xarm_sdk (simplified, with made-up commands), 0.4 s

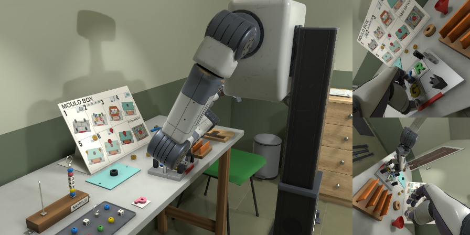R 395 -287 155, 50 27 -83, 5 94 33, 15, tips 15 32 125, 24 61 125, 6 62 125, -10 40 66, -22 39 60. L 340 -7 32, 0 24 -97, -100 -6 -1, 30, tips 15 -16 124, 15 -77 125, 6 -44 73, -9 -39 64, -21 -39 58. Base. Camera -198 970 574, 46 -83 -30, -87 -49 1
right.set_servo_cartesian([394.6, -287.0, 154.7, 158.0, 27.1, 166.5])
right.set_gripper_position(132)
right.move_thumb(14.9, 31.7, 124.5)
right.move_index(23.7, 61.3, 125.1)
right.move_middle(6.0, 61.9, 124.8)
right.move_ring(-10.0, 39.9, 66.0)
right.move_little(-21.7, 39.2, 59.6)
left.set_servo_cartesian([340.2, -6.9, 32.0, -179.2, 13.9, -86.1])
left.set_gripper_position(263)
left.move_thumb(15.1, -15.7, 124.1)
left.move_index(15.5, -77.0, 125.4)
left.move_middle(5.9, -43.8, 73.1)
left.move_ring(-9.4, -39.5, 63.8)
left.move_little(-21.1, -38.9, 58.2)
base.move(0.0, 0.0, 0.0)

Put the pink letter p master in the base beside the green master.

right.move_thumb(15.0, 31.7, 124.1)
right.move_index(23.7, 61.5, 125.1)
right.move_middle(6.0, 62.0, 124.9)
right.move_ring(-10.1, 39.9, 66.3)
right.move_little(-21.2, 39.2, 60.1)
left.set_servo_cartesian([341.0, 10.3, 87.6, -182.8, 13.2, -93.0])
left.set_gripper_position(256)
left.move_thumb(15.0, -16.5, 124.1)
left.move_index(15.0, -77.8, 125.5)
left.move_middle(5.8, -43.9, 73.5)
left.move_ring(-10.4, -40.4, 65.2)
left.move_little(-21.1, -39.1, 58.9)
base.move(0.0, -0.1, 0.0)
